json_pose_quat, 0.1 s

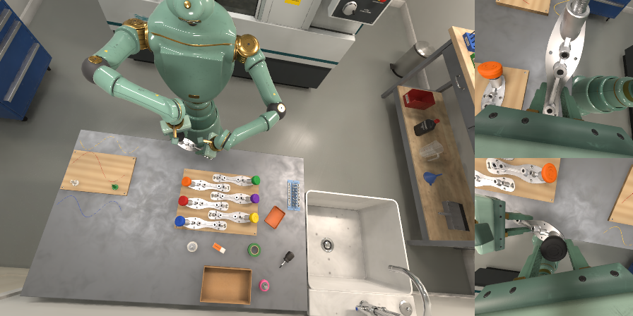R 464 -29 238, -1 1 -100, 35 -94 -1, 47. L 474 57 118, -7 -59 -81, -99 12 0, 27. Base. Camera 887 110 1151, -35 12 -93, -3 99 14
{"right": {"position": [0.464, -0.029, 0.238], "rotation": [0.007, -0.984, -0.176, 0.002], "gripper": 0.047}, "left": {"position": [0.474, 0.057, 0.118], "rotation": [0.233, 0.629, -0.712, 0.206], "gripper": 0.027}, "base": [0.000, 0.000, 0.000]}

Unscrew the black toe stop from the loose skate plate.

{"right": {"position": [0.464, -0.030, 0.238], "rotation": [0.002, -0.918, -0.397, 0.005], "gripper": 0.037}, "left": {"position": [0.474, 0.058, 0.119], "rotation": [0.233, 0.631, -0.712, 0.204], "gripper": 0.000}}
